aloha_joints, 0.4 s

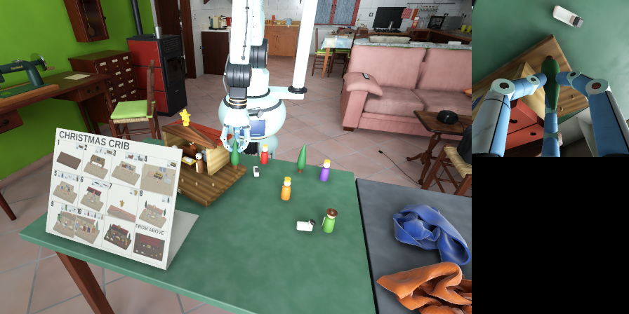R joints 3 22 138 -6 10 0, 339 -27 120, 8 -3 -100, 100 5 8, 18, tips 0 -15 146, 15 8 147, -16 10 146. Torso joints 311. Base. Camera 1088 76 559, -84 -11 -54, -14 99 0
[0.059, 0.389, 2.406, -0.112, 0.177, 0.001, 0.13, 0.000, -0.015, 0.146, 0.015, 0.008, 0.147, -0.016, 0.010, 0.146, 0.311, 0.000, 0.000, 0.000]

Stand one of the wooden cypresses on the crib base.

[0.059, 0.391, 2.406, -0.110, 0.174, -0.001, 0.18, 0.000, -0.019, 0.146, 0.018, 0.011, 0.147, -0.020, 0.013, 0.146, 0.311, 0.000, 0.000, 0.000]
